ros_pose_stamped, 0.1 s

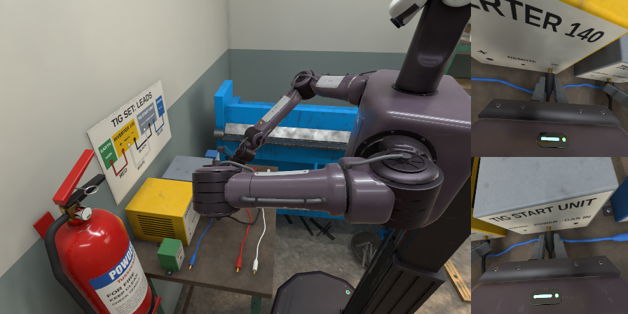R 603 -105 43, 56 28 -78, 24 -95 -17, 17. L 560 56 43, 63 -4 -78, 24 -94 24, 17. Base. Camera 182 605 756, 34 -75 -57, -91 -41 -1
right_pose: {position: {x: 0.6031, y: -0.1052, z: 0.0428}, orientation: {x: -0.939, y: -0.089, z: -0.309, w: 0.122}}
right_gripper: {position: 0.0171}
left_pose: {position: {x: 0.5597, y: 0.0564, z: 0.0427}, orientation: {x: 0.930, y: 0.154, z: 0.326, w: 0.074}}
left_gripper: {position: 0.0171}
base: {forward: 0.0000, left: 0.0000, turn_left: 0.000}

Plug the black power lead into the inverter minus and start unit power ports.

right_pose: {position: {x: 0.6120, y: -0.1039, z: 0.0442}, orientation: {x: -0.939, y: -0.089, z: -0.310, w: 0.122}}
right_gripper: {position: 0.0003}
left_pose: {position: {x: 0.5696, y: 0.0587, z: 0.0438}, orientation: {x: 0.929, y: 0.155, z: 0.326, w: 0.078}}
left_gripper: {position: 0.0000}
base: {forward: -0.0003, left: 0.0001, turn_left: -0.001}
